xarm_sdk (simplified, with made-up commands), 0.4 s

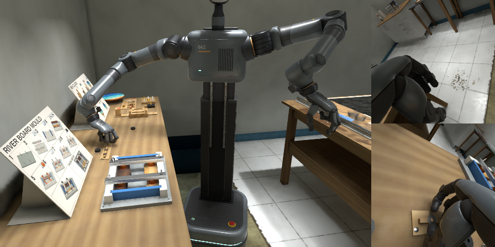R 304 -528 9, 0 0 -100, 22 98 0, 11, tips 17 27 108, 26 65 109, 6 43 74, -13 40 67. L 461 418 216, 1 0 -100, -36 -93 0, 39, tips 17 -19 124, 26 -75 125, 6 -74 125, -13 -40 66. Base. Camera 1429 137 590, -91 -20 -36, -21 98 -2
right.set_servo_cartesian([304.3, -528.0, 8.7, -179.9, 0.0, 167.4])
right.set_gripper_position(96)
right.move_thumb(17.0, 27.0, 107.6)
right.move_index(25.6, 65.3, 108.9)
right.move_middle(5.6, 43.4, 74.5)
right.move_ring(-13.1, 40.2, 66.6)
left.set_servo_cartesian([461.0, 418.4, 215.6, 179.9, -0.3, -21.1])
left.set_gripper_position(349)
left.move_thumb(16.6, -18.8, 123.6)
left.move_index(26.1, -74.9, 124.6)
left.move_middle(5.6, -74.4, 124.5)
left.move_ring(-13.1, -40.2, 66.5)
base.move(0.0, 0.0, 0.0)

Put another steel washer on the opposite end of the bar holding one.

right.set_servo_cartesian([304.5, -528.0, 9.0, -179.9, 0.0, 167.4])
right.set_gripper_position(31)
right.move_thumb(17.0, 31.3, 107.7)
right.move_index(24.4, 57.8, 109.0)
right.move_middle(5.6, 43.4, 74.6)
right.move_ring(-13.2, 40.5, 65.8)
left.set_servo_cartesian([461.1, 418.5, 215.6, 179.9, -0.3, -21.1])
left.set_gripper_position(348)
left.move_thumb(16.3, -18.0, 123.6)
left.move_index(26.3, -75.6, 124.6)
left.move_middle(5.6, -74.6, 124.5)
left.move_ring(-13.2, -40.2, 66.6)
base.move(-0.1, 0.0, 0.0)
